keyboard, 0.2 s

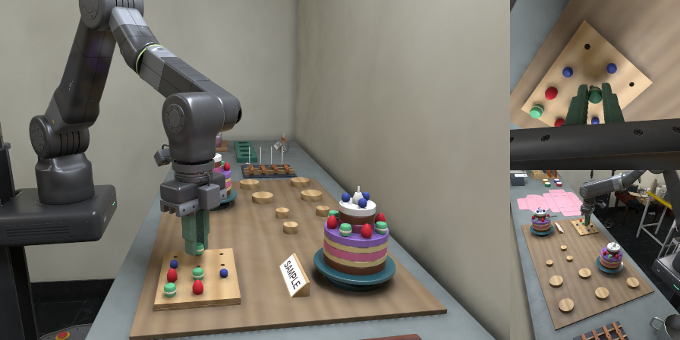R -103 299 630, 0 100 0, 61 0 79, 17. Base. Camera 357, 0 25 97, 100 0 0

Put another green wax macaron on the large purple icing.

> a5 r26 w35 x6
